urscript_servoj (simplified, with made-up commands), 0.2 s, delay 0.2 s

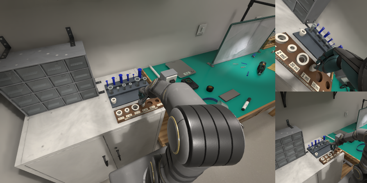R joints 19 -8 -3 135 36 21 -52, 412 -86 65, 0 0 -100, 100 0 0, 0, tips 13 34 105, 20 48 105, 6 45 105. Torso joints 537. Base. Head -24 46. Camera 13 126 603, 63 -28 -72, -41 -91 0
servoj([0.3268, -0.1391, -0.0517, 2.3631, 0.6319, 0.3724, -0.9080])
rq_move(255)
set_thumb([0.013, 0.034, 0.105])
set_index([0.020, 0.048, 0.105])
set_middle([0.006, 0.045, 0.105])
set_torso([0.537])
set_base([0.000, 0.000, 0.0000])
set_head([-0.4202, 0.8030])

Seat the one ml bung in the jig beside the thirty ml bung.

servoj([0.3105, -0.1186, -0.0670, 2.3769, 0.6850, 0.3448, -0.9646])
set_thumb([0.013, 0.039, 0.104])
set_index([0.020, 0.042, 0.105])
set_middle([0.005, 0.041, 0.105])
